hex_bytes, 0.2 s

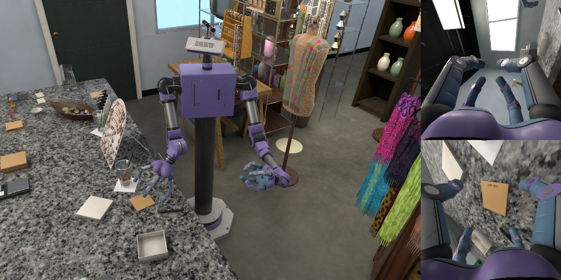R -285 1135 1186, -54 77 -35, 84 45 -30, 159, tips 0 -89 179, 89 0 179, 0 89 179, -89 0 179. L 216 1022 1178, -81 -43 -41, -58 71 40, 44, tips 0 32 179, 31 0 178, 0 -32 179, -32 0 179. Camera 1209, 2 57 82, 100 -3 0

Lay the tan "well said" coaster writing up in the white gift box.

78B77A8298CB70A7D62EB800800800800800800800800800800800800800800800800800800C56800800800800800800800800800800800800
